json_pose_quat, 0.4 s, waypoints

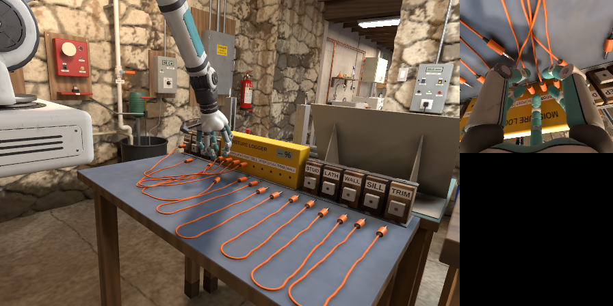R 669 132 844, 30 -1 -95, 91 32 28, 44, tips 0 -30 146, 29 -10 146, 18 25 147, -18 24 146, -29 -10 147. Base. Camera 4 -519 1074, 72 65 -24, 68 -74 6
{"arm": {"position": [0.669, 0.132, 0.844], "rotation": [0.124, 0.578, 0.802, 0.085], "gripper": 0.044, "thumb": [0.000, -0.030, 0.146], "index": [0.029, -0.010, 0.146], "middle": [0.018, 0.025, 0.147], "ring": [-0.018, 0.024, 0.146], "little": [-0.029, -0.010, 0.147]}, "base": [0.000, 0.000, 0.000]}

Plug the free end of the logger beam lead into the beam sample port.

{"arm": {"position": [0.675, 0.208, 0.831], "rotation": [0.138, 0.454, 0.877, 0.072], "thumb": [0.000, -0.031, 0.146], "middle": [0.018, 0.025, 0.146], "little": [-0.028, -0.010, 0.147]}}
